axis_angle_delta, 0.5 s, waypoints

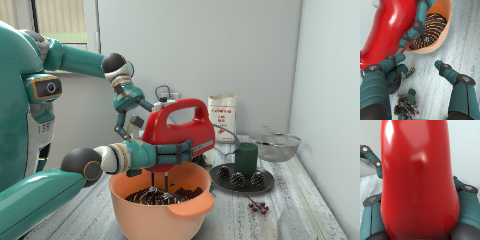R 465 -136 959, 77 63 -9, 64 -77 1, 70, tips 0 -43 146, 12 43 147, -12 45 147. L 397 -41 956, 33 -60 -73, -88 9 -46, 60, tips 0 40 146, 12 -38 146, -12 -38 147. Base. Camera 388 -770 1195, 14 95 -27, 99 -15 0

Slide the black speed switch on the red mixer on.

right position: -3.5 -2.9 0.2; rotation: 0.59 -0.78 0.21 1.3; gripper: 5.6; thumb: 0.0 4.3 -1.4; index: 0.0 -3.4 -0.8; middle: 0.0 -3.5 -0.7
left position: 0.0 0.0 0.0; gripper: 6.0; thumb: 0.0 0.0 0.0; index: 0.0 0.0 0.0; middle: 0.0 0.0 0.0
base: 0.0 0.0 0.0
